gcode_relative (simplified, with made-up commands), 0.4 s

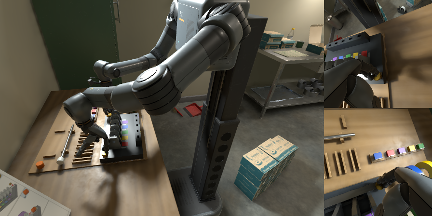R 465 -128 107, -34 52 -78, 43 -66 -62, 96, tips 17 -10 123, 29 104 124, 6 105 124, -13 41 66. L 540 149 97, 40 19 -90, 78 44 44, 96, tips 17 10 123, 29 -106 123, 6 -103 124, -13 -40 67. Base. Camera 393 718 673, -20 -80 -56, -97 23 2

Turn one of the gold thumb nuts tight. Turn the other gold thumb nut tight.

T1 G91 G1 X33.6 Y5.1 Z-2.4 A-3.3 B-1.4 C-49.9 S96.0
T1 M100 (middle) 0.0 -1.0 -0.2
T2 G91 G1 X-2.7 Y-37.1 Z2.9 A1.6 B-3.7 C-50.1 S96.0
T2 M100 (index) -0.5 1.4 0.3
M100 (base) -0.1 0.0 -0.1
